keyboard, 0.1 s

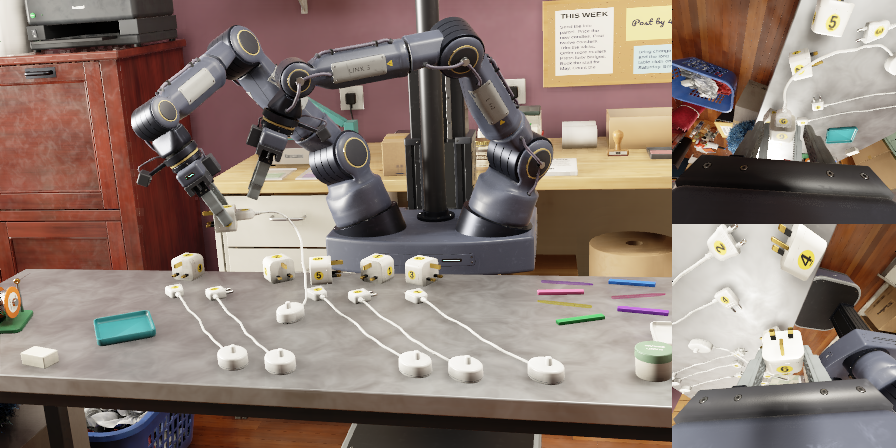R -238 396 1597, 50 87 4, -7 0 100, 49. L -179 349 1600, -42 91 -2, 7 0 -100, 56. Camera 526, -2 26 97, 100 7 0

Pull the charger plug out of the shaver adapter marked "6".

R> x10 L> a5 f9
